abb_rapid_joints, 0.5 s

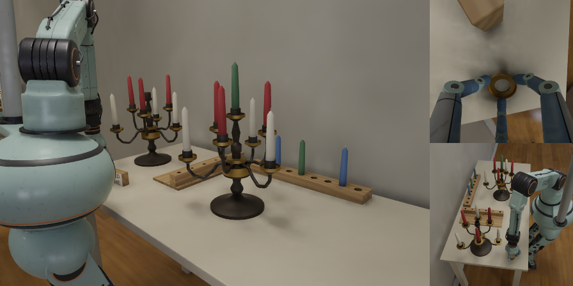R joints -57 56 114 -28 8 -49, 211 360 735, 0 0 -100, -69 73 0, 48, tips 0 -30 146, 29 17 146, -28 17 146. Torso joints 313. Base. Camera -286 -898 1172, 65 71 -26, 73 -68 -3
MoveAbsJ [-56.7,56.1,113.7,-28.1,8.3,-48.8], vmax, fine, tool0;
g_MoveTo 48.2;
Set_thumb [0.0,-30.1,146.2];
Set_index [29.2,17.0,146.3];
Set_middle [-27.8,16.9,146.3];
Set_torso [313.3];
Set_base [0.0,0.0,0.0];

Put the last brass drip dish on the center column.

MoveAbsJ [-56.8,54.8,114.5,-26.5,9.0,-50.3], vmax, fine, tool0;
g_MoveTo 33.5;
Set_thumb [0.0,-24.6,145.0];
Set_index [20.3,12.3,143.8];
Set_middle [-19.7,12.0,144.0];
Set_base [0.0,-0.1,0.0];
